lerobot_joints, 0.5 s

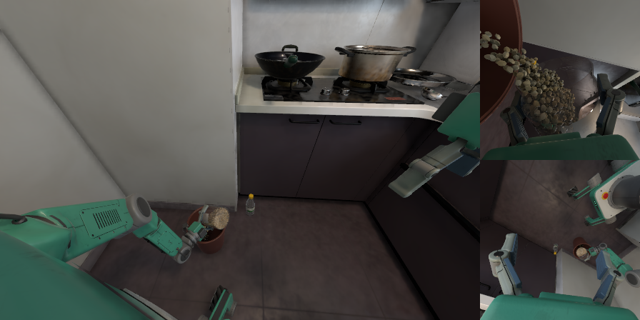R joints 139 33 63 113 -52 -79 25, 399 -168 916, 0 0 -100, -67 74 0, 116. L joints 40 28 46 54 123 -82 103, 480 359 340, 99 -14 -3, 9 42 90, 106. Torso joints 95. Base. Head 24 40. Camera 120 36 1108, 70 31 -65, 41 -91 0
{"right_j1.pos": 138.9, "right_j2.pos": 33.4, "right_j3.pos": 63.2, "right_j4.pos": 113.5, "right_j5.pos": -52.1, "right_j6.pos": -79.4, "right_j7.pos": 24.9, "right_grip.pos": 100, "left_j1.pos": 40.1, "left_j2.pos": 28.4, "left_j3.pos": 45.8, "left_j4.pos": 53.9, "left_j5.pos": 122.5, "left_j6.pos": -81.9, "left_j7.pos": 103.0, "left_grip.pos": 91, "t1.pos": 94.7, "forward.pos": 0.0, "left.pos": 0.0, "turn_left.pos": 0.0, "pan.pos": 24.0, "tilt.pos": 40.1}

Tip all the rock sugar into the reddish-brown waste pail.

{"right_j1.pos": 138.9, "right_j2.pos": 33.4, "right_j3.pos": 63.2, "right_j4.pos": 113.5, "right_j5.pos": -52.2, "right_j6.pos": -79.4, "right_j7.pos": 24.9, "right_grip.pos": 100, "left_j1.pos": 39.8, "left_j2.pos": 31.2, "left_j3.pos": 48.9, "left_j4.pos": 54.9, "left_j5.pos": 119.1, "left_j6.pos": -80.6, "left_j7.pos": 127.0, "left_grip.pos": 83, "t1.pos": 94.8, "forward.pos": 0.0, "left.pos": 0.1, "turn_left.pos": 0.0, "pan.pos": 23.9, "tilt.pos": 40.1}
